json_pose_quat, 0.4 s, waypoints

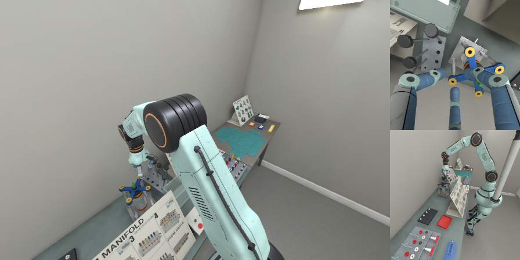R 529 -20 267, 0 -1 -100, 11 99 -1, 36, tips 0 -26 147, 22 13 146, -22 13 147. Base. Camera 29 143 804, 57 -63 -53, -74 -67 0
{"arm": {"position": [0.529, -0.020, 0.267], "rotation": [0.000, -0.053, -0.999, 0.004], "gripper": 0.036, "thumb": [0.000, -0.026, 0.147], "index": [0.022, 0.013, 0.146], "middle": [-0.022, 0.013, 0.147]}, "base": [0.000, 0.000, 0.000]}

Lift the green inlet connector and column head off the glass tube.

{"arm": {"position": [0.537, 0.045, 0.262], "rotation": [0.000, -0.289, -0.957, 0.002], "index": [0.023, 0.013, 0.146], "middle": [-0.023, 0.013, 0.147]}}
